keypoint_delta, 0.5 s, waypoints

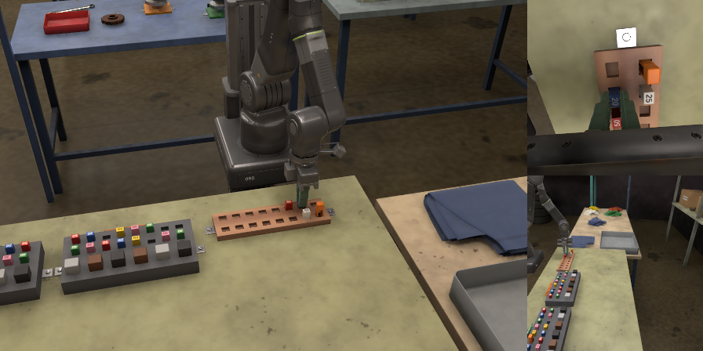R 96 932 1144, 0 100 0, 22 0 -98, 12. Base. Camera 971, 0 60 80, 100 0 0

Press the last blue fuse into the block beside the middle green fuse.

R485457496503499488498499511 B500500500
